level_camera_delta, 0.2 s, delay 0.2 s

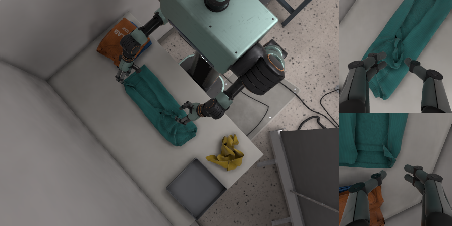R -235 1240 321, -27 88 -40, -48 -48 -73, 38, tips 0 -28 146, 12 27 147, -12 27 147. L 59 1225 126, -61 79 -1, 29 23 93, 38, tips 0 28 145, 12 -27 146, -12 -27 146. Base. Camera 1322, 0 99 10, 100 0 0

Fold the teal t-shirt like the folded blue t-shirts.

R501500499500500500499t500500500i500500500m500500500 L501500499500500500501t500500500i500500500m500499500 B499493514
